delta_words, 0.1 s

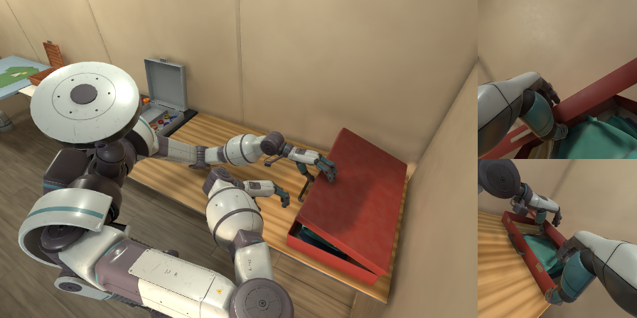R 83 805 618, 33 94 3, 94 -33 9, 80, tips 21 8 153, 30 109 155, 5 108 155. L 303 787 725, 59 73 -35, -63 68 36, 55, tips 22 -20 153, 30 -95 155, 6 -95 155. Base. Camera 1006, -3 67 74, 100 4 0

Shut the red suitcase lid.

R right 0 open 1t500500500i500500500m500500500 L left 6 down 19 away 4 tipnear 1 tipright 1 close 1t500498500i500499500m500500500 B500500500
